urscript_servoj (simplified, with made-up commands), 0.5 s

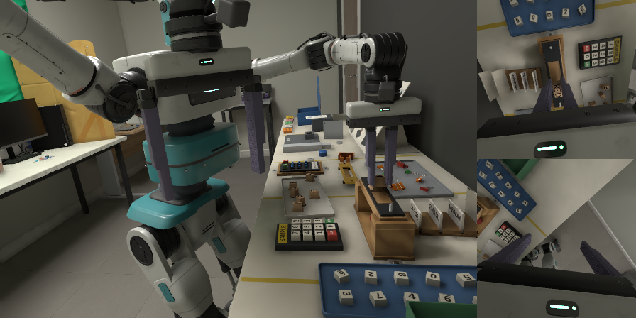R joints -19 126 29 112 -57 82 -117, 385 -331 240, 0 -1 -100, -48 -88 1, 128. L joints 98 5 -100 61 102 -87 -13, 545 15 123, -1 1 -100, -93 -37 0, 21. Torso joints 331. Base. Camera 639 -630 378, -55 78 -29, 83 54 -12
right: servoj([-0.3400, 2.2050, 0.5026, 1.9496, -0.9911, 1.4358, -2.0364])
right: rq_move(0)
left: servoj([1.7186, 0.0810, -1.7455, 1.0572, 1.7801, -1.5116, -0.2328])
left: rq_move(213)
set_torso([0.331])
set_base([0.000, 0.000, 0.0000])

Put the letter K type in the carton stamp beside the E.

left: servoj([1.6905, 0.0885, -1.7534, 1.0688, 1.7580, -1.4856, -0.2282])
left: rq_move(227)
set_base([0.000, 0.000, -0.0001])
